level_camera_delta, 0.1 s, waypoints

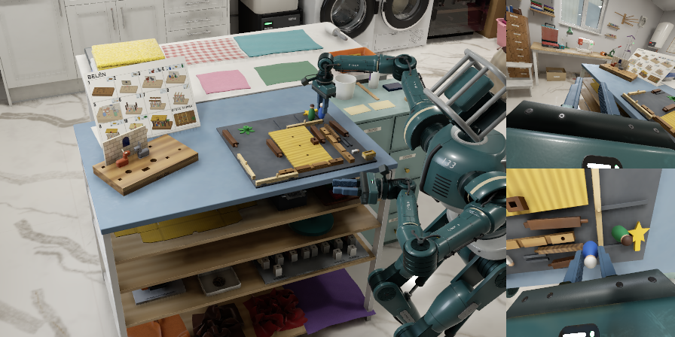R 289 1133 2161, 0 100 1, -45 -1 89, 27. L 262 1049 1485, -100 0 8, 8 1 100, 30. Base. Camera 1225, 0 55 83, 100 0 0

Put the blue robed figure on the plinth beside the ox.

R447484424500484501473 L500500501 B499500500
